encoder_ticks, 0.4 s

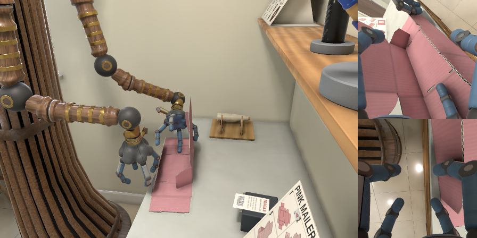R joints 3 -10 -8 96 10 -84 52, 453 -143 811, 1 20 -98, 66 -74 -15, 89, tips 0 -54 179, 52 -1 178, 0 54 179, -55 0 179. L joints -36 11 68 60 49 -95 -41, 550 109 845, 14 -90 -40, -98 -7 -17, 162, tips 0 90 179, 89 0 179, -1 -92 178, -76 0 181. Torso joints 630. Base. Camera 804 -1079 1490, -18 90 -40, 98 19 -2
2087,1931,1959,3140,2165,1088,2643,89,0,-54,179,52,-1,178,0,54,179,-55,0,179,1644,2177,2816,2730,2609,969,1579,162,0,90,179,89,0,179,-1,-92,178,-76,0,181,630,0,0,2048

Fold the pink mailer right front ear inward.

2112,1905,2006,3167,2178,1089,2576,89,0,-54,179,58,0,179,1,55,179,-55,0,179,1659,2185,2815,2716,2598,965,1570,166,0,96,179,94,0,179,2,-90,179,-120,1,171,629,0,0,2048
